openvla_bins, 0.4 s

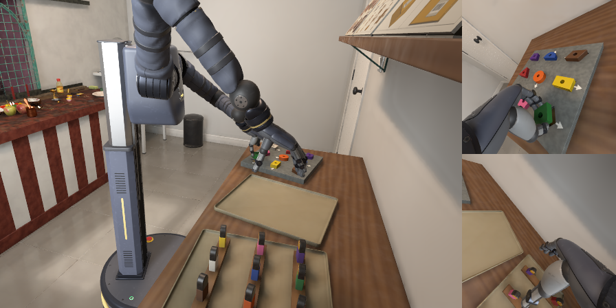R 125 39 791, -5 92 39, 100 3 7, 96, tips 15 -12 123, 21 106 124, 4 106 125, -13 107 122, -28 104 102. L 126 -3 1415, -6 92 39, -90 12 -42, 29, tips 15 -23 124, 24 -67 125, 6 -67 125, -10 -42 56, -22 -42 51. Base. Camera 597, 5 -92 -39

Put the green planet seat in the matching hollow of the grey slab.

128 128 128 128 128 128 255 128 128 128 128 128 128 128 128 128 128 128 128 128 128 128 128 131 129 128 128 128 38 128 128 128 128 128 128 128 128 128 128 128 128 128 128 128 128 128 128
